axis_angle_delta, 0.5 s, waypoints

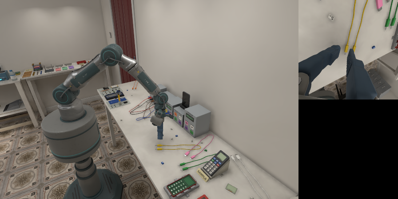R 470 -417 60, -22 -29 -93, -54 -76 36, 24. Base. Camera 33 -1132 776, 41 78 -47, 87 -49 -5

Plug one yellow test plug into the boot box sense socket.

position: -0.6 -1.0 -2.0; rotation: -0.26 -0.05 0.96 3.3; gripper: 2.4
base: 0.0 0.0 0.0
